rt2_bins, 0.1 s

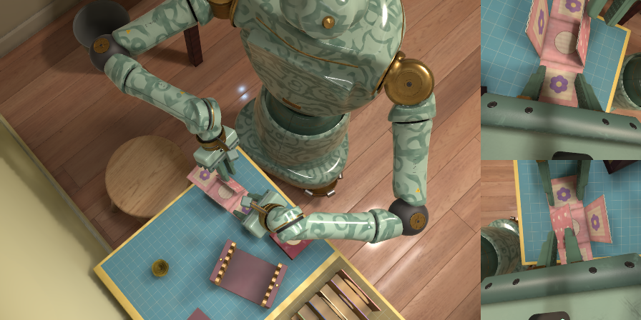R 449 -40 69, 22 43 -88, 97 -16 16, 14. L 491 34 17, -10 -61 -79, -99 16 0, 48. Base. Camera 747 167 1310, -26 -15 -95, -49 87 0

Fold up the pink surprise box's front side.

0 131 128 121 128 133 127 222 128 128 128 128 128 128 143 128 128 128
